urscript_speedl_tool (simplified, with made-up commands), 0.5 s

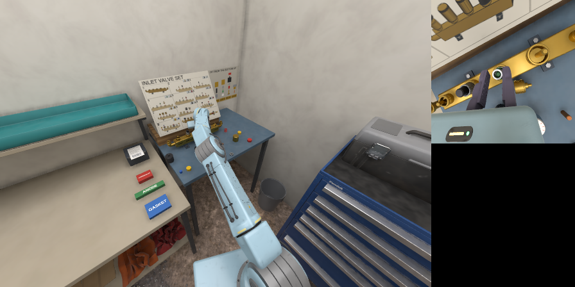R -122 533 862, -22 77 61, 94 0 34, 24. Head -13 38. Camera 1460, 0 62 78, 100 0 0

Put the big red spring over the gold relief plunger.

speedl(in_tool([0.062, 0.025, -0.074, -0.03, 0.01, 0.02]), a=5)
rq_move(161)
set_head([0.00, 0.00])
